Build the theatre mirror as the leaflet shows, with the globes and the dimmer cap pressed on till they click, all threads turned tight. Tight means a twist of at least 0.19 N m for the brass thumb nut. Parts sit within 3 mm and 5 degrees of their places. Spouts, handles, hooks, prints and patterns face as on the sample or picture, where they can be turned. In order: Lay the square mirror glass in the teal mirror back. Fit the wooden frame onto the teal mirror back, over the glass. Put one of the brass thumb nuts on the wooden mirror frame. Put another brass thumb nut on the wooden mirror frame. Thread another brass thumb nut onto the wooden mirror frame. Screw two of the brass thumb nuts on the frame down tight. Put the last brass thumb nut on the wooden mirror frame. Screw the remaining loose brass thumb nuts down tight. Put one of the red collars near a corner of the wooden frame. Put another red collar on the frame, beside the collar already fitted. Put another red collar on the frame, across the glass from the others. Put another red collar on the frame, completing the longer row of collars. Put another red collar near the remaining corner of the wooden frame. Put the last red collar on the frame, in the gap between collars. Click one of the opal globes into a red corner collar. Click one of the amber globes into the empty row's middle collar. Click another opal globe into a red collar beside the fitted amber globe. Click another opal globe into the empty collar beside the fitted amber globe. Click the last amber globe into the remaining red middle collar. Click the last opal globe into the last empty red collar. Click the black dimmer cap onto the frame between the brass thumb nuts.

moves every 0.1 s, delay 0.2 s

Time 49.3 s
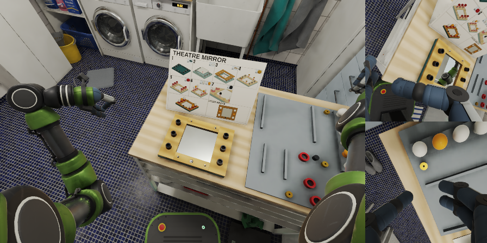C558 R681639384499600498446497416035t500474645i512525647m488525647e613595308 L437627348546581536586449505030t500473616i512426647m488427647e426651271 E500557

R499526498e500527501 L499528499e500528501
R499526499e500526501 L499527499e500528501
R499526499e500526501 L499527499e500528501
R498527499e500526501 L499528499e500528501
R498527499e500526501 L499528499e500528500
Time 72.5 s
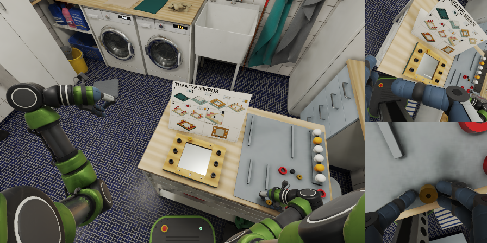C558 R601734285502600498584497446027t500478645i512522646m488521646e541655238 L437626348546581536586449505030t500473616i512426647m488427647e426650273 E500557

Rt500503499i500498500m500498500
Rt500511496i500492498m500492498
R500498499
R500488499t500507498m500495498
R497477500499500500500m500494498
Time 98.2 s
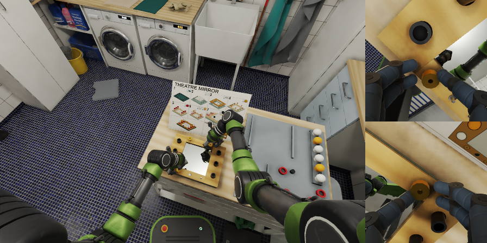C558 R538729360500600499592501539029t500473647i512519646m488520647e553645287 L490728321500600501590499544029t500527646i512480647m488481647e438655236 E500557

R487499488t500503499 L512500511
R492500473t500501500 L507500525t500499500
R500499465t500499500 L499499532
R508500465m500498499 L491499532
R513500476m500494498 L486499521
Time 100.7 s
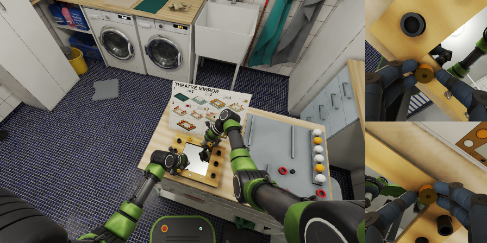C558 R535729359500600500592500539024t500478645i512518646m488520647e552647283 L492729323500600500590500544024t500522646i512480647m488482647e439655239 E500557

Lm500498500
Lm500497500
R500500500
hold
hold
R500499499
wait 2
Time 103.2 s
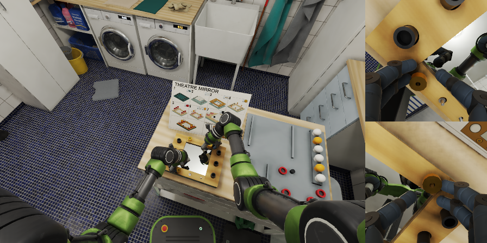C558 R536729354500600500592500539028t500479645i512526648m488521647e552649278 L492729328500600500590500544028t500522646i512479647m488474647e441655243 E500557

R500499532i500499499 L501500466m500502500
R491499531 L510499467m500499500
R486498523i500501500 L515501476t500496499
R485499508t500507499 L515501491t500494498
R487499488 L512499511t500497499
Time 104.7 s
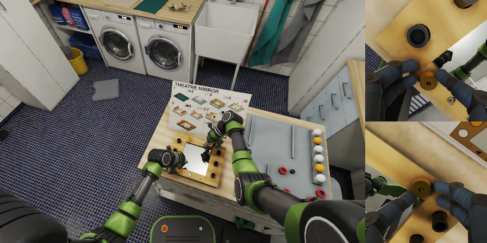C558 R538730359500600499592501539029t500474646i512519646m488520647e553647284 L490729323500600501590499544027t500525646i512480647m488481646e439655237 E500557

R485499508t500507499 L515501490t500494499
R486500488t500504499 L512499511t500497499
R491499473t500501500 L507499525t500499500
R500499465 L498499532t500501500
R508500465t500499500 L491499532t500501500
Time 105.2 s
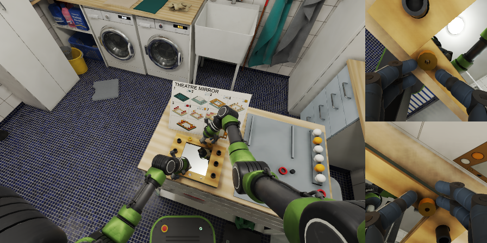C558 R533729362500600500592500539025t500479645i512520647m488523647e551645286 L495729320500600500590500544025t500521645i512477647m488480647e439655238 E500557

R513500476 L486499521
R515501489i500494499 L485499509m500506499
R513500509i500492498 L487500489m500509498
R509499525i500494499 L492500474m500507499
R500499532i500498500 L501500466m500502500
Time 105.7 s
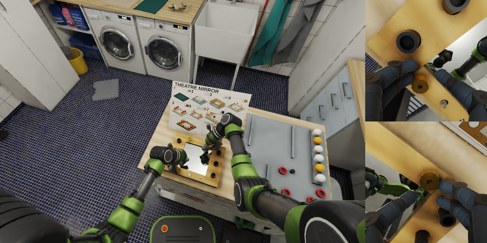C558 R537729354500600500592500539026t500479645i512521647m488520647e552649278 L490729327500600500590500544025t500522645i512480647m488479647e441655242 E500557

R492499531i500501500 L510499467m500499500
R487498523i500501500 L514500476
R485499508t500507499 L515501491t500494499
R487499488 L512500511
R491500473t500501500 L507500525t500499500
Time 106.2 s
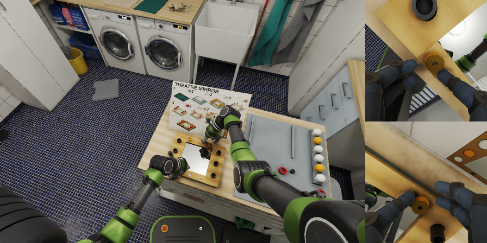C558 R535729364500600500592500539026t500478645i512520646m488520647e552643290 L493729317500600500590500544025t500522646i512480647m488480646e437655235 E500557

R500500465 L498499532
R507500465t500499500 L491498532
R513500476 L486499521i500506499
R515501488 L485499509m500506499
R513500509i500492498 L487500489i500501500m500509499
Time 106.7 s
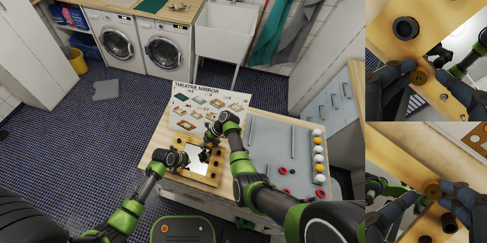C558 R535729355500600501592500539029t500479645i512527648m488521647e552649278 L492729327500600500590500544028t500521645i512479647m488473648e441655243 E500557

R509499525i500494499 L492500474m500507499
R500499533i500499500 L501500466i500499500m500502500
R492499531 L510499467m500499500
R487498523 L514500476
R485499508t500507499 L515501491t500494499
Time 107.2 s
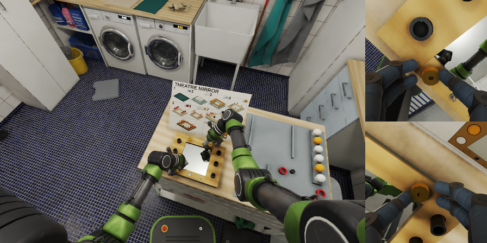C558 R538730360500600499592501539030t500473646i512519646m488520647e553647284 L490729321500600500590499544028t500526647i512480647m488481647e439655238 E500557

R487499488t500503499 L512499511t500497499
R491500473t500501500 L507500524t500499500
R500500465 L498499531
R507500465t500499500 L491499532t500501500i500503499
R513500476 L486499521i500506499
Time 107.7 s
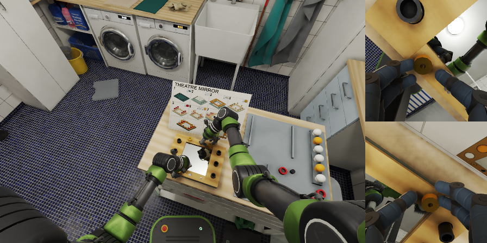C558 R533729359500600500592500539027t500479645i512520647m488525648e551647283 L494729322500600500590500544027t500521646i512474648m488479647e440655240 E500557

R515501488 L485499509m500506499
R513501509i500491498 L487500489i500501500m500509498
R509499525 L491500474m500507498
R500498532i500499500 L501500466m500502500
R492498531 L510499468m500499500
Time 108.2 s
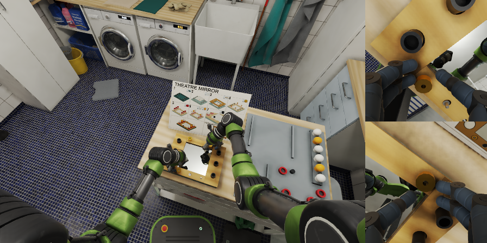C558 R538730357500600500592500539025t500478645i512520646m488520647e553648281 L489729324500600500590500544024t500522645i512480647m488481646e440655239 E500557

R486498523 L515501475t500496499
R485499509t500507499 L515500491t500494499
R487500488 L512499511
R492500473t500501500 L507499525t500499500
R500499465 L498499531
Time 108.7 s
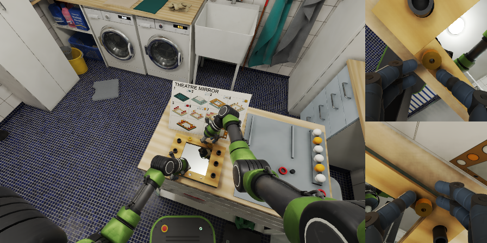C558 R534729364500600500592500539025t500479645i512520647m488520647e551644289 L494729318500600500590500544024t500521645i512480647m488480646e438655236 E500557

R506499467 L492499530
R507500486 L492500511i500506498
R505501504m500497499 L495499496i500504499
R502501513i500491498m500499500 L498499487i500501500m500509499
Ri500492498 Lm500509499
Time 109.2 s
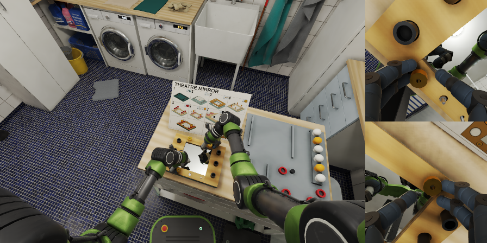C558 R535729356500600500592500539028t500479645i512526648m488521647e552648280 L492729326500600500590500544027t500521645i512480646m488473648e440655242 E500557

Lm500505499
Ri500499500 Lm500501500
Ri500501500 Lm500499500
hold
Rt500504500i500496500m500495500 Lt500496500i500504500m500504500
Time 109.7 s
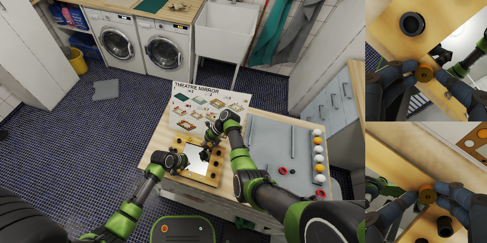C558 R535730359500600500592500539024t500479645i512519646m488520647e552647283 L492729323500600500590500544024t500521645i512480647m488481647e439655239 E500557

R500499500500501500500t500505500 L500500499500501500500t500495500i500505500m500505500
R499499500500502500500m500495500 L500500499500503500500t500495500i500505500m500505500
R499499499500504500500t500499500i500501500m500494500 L500500499500504500500i500500499m500501500
R499499499500505500500t500514494i500489496m500489496 L500500499500505500500t500486494i500512496m500511496
R500499499500506500500t500527485i500478490m500478489 L500500499500506500500t500473485i500523490m500522490
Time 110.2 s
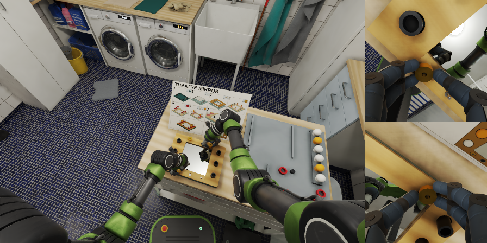C558 R535729359500600500593500537019t500482646i512518647m488517647e552647283 L493729323500600500591500542018t500517646i512482647m488483647e439655239 E500557

R500499499500508500500t500535478i500471486m500471484 L500500499500508500500t500467479i500529486m500528486
R500499499500514500500t500531482i500475488m500474487 L500499499500515500500
R500498500500522500500t500533479i500472486m500472485 L500499499500522500500i500529486m500528486
R500498500501528500500t500533479m500471485 L500498499500528500500t500468480m500528486
R500498500501531500500 L500498499500532499500
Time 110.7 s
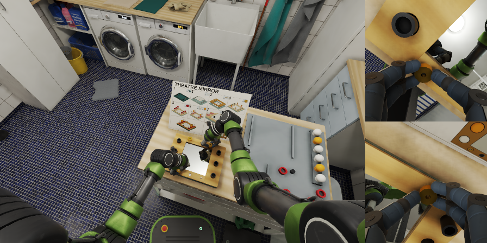C558 R535730359500600500597500523013t500485644i512515646m488515646e552648280 L493730322500600500596500527012t500514644i512485646m488485646e440655241 E500557

R500498500501532500500 L499498499500533499500
R500498500500532501500 L499498499500534499500
R500498500500532501500 L499498499500534499500
R500498500500532500500 L500498499500532500500
R500498499501532500500 L500498500500524499500
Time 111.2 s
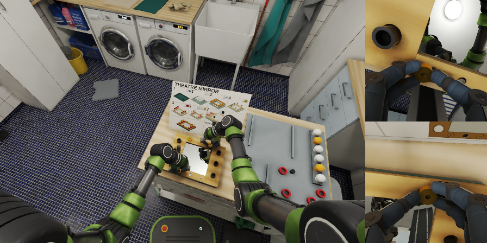C558 R535730359500600500598500481013t500485644i512514645m488515646e552651272 L493730322500600499599500484011t500514644i512485646m488486646e443655247 E500557

R500498499501530500500
R500498498501523501500m500469483
Ri500476487 Lt500469481m500526487
Rt500532480i500478488m500467482 L500498500501501500500
hold
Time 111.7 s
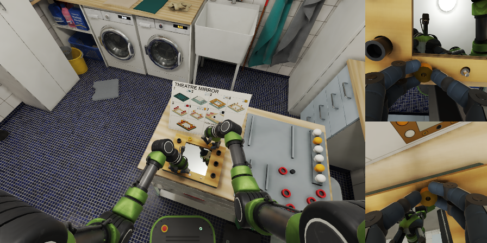C558 R536730360500600500586500449012t500486643i512511645m488517647e552653266 L492730322500600499593499464011t500514644i512485646m488486646e444655250 E500557

hold
hold
R498498497500499500500t500517492i500489495m500482493 L500498500501511500500
R498498497500498500500t500501500i500499500m500499500 L499498500501522500500
R498498497499496500500t500499500i500501500m500501500 L499498500500531500500
R498499497499495500500t500498500i500501500m500502500 L500498500500533499500
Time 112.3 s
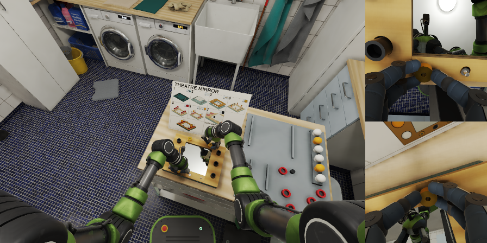C558 R536730360500600501585500448013t500485643i512512645m488517647e552653266 L492730321500600500592500460011t500514644i512484646m488486646e444655251 E500557

R499499497500494500500t500497500i500502499m500503500 L500499501500525499500t500470482m500525487
R499500498500491500500t500493500i500508499m500507499
R499500498500476500500t500490501i500510500
R499500498500463500500t500493501i500511500m500504499 L500498501500503500500
R500499499500466500500t500497501i500505501m500501500 Li500528486m500523488
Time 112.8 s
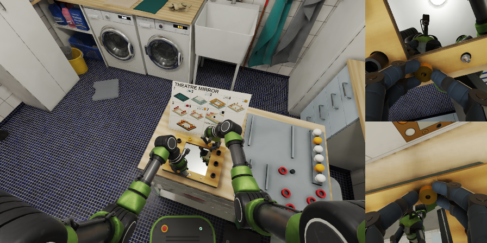C558 R535729359500600500589500455025t500479644i512519646m488523647e552652268 L492730322500600500574500433011t500514644i512484646m488487646e447655256 E500557

Ri500501501
hold
hold
R499499499500499500500
hold
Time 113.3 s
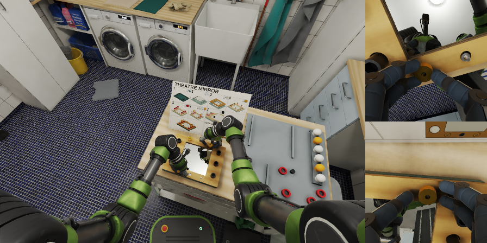C558 R535729359500600500599500486035t500474645i512525647m488525647e552651273 L492730322500600499574499432011t500514644i512484646m488487645e447655256 E500557

Rt500503500i500495500m500496500
R500500499500501500500t500511500i500488500m500488500
R500500499500502500500t500511500i500488500m500488500
R500500498500504500500t500510500i500494500m500493500
R499499499500505500500t500502500i500499499m500500499
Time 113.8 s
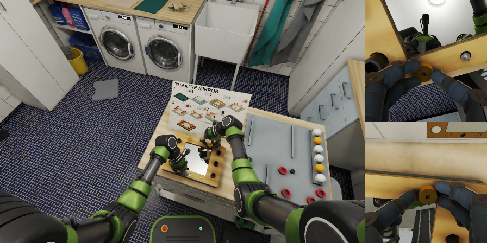C558 R535729359500600500599500486019t500482645i512517647m488517647e552651273 L492730322500600499574499432011t500514644i512484646m488487645e447655256 E500557

R499499499500506500500t500512495i500489496m500490496
R500500499500508500500t500523488i500480491m500480491
R500499499500515500500t500529483i500474488m500474488
R500499499500524500500 Lt500471483
R500498499500531500500t500529483i500475488m500474488
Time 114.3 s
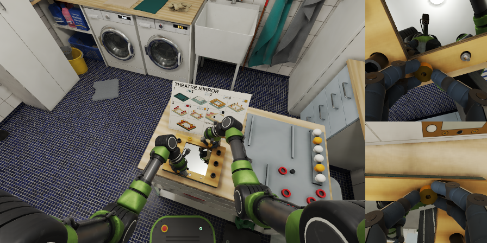C558 R535730359500600500597500477013t500485645i512514646m488516646e552651271 L492730322500600499574499432011t500514644i512484646m488487645e447655256 E500557

R500498499500533500500
R499498498500525500500m500472487
Ri500480490m500471486
Ri500482491 Lt500470483i500529485
R498499496500503501500t500527485i500484492
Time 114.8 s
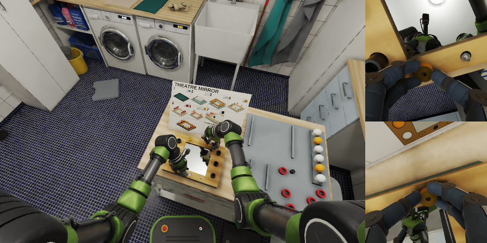C558 R536729360501600500583500445011t500486644i512509645m488517647e551653266 L492730321500600499574499432011t500514644i512484646m488487645e446655256 E500557

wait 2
Rt500521490i500489495m500477491 Lt500477488i500522490m500518492
Rt500507497i500496498m500492497 Lt500492497i500508498m500506498
Rt500499500i500501500m500501500 Lt500501500i500499500m500499500
Rt500498500i500502500m500502500 Lt500502500i500498500m500498500
Rt500497500i500502500m500503500 Lt500503500i500497500m500497500
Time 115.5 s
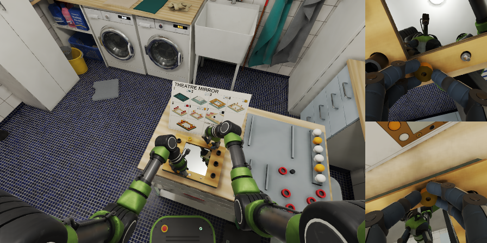C558 R536729360500600500582500443012t500485644i512510646m488519647e551653265 L492730321500600499574499432013t500515644i512483647m488487646e446655256 E500557

Rt500496500i500503500m500503500
Rt500490500i500514500m500507499
Rt500493501i500517500m500505499 Lm500499500
Rt500495501i500517500m500503500
Rt500498501i500506500 Lt500499499m500500499
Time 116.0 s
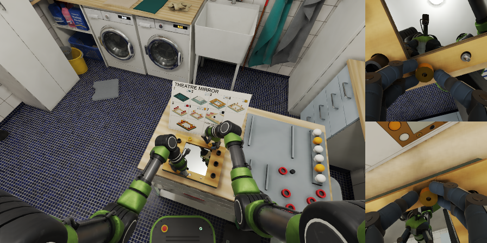C558 R535729359500600500582500443027t500477644i512518646m488524647e552653265 L492729322500600499573499432020t500519644i512480647m488484646e447654256 E500557

R500499500i500500501 Lt500499500m500500499
Ri500497501m500499500 Lt500499500
R500497499 L501497500
R500488499 L500488500
R502478497500501500500 L501479501500498500500m500501500
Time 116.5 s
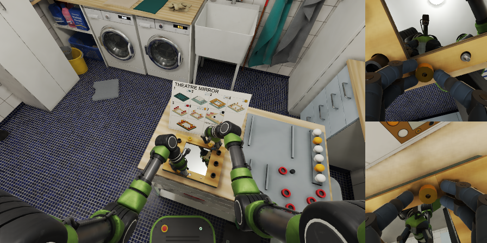C558 R535729359500600500582500443036t500474645i512527647m488526647e552653265 L492729322500600499573499432020t500518644i512480647m488482645e447654256 E500557

R513471489500504500500 L502475506500492500500m500502500
R527470479500508499500 L505477513500485500500t500501500m500499500
R542478469500512499500 L506484519500480500500t500502501m500498501
R551487462500514499500 L508491523500477500500t500503501m500497501
R557495459500516500500 L508496525500476500500
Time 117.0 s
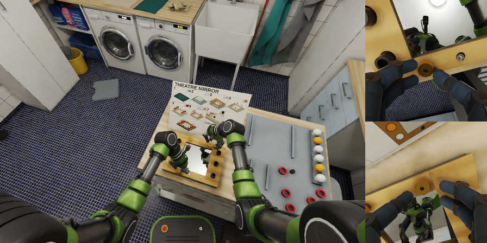C558 R540721356500600500579500439035t500474645i512526647m488526647e553655257 L493722325500600499579499439020t500518644i512480647m488483646e447654257 E500557

R558498457499516500500 L508499525500475500500
R559499457499517499500 L508499525500475500500m500499500
R559499457499517499500 L508499525501475500500t500501500
R559500457499517499500 L508499525501475500500
R559500457500517499500 L507500525501475500500
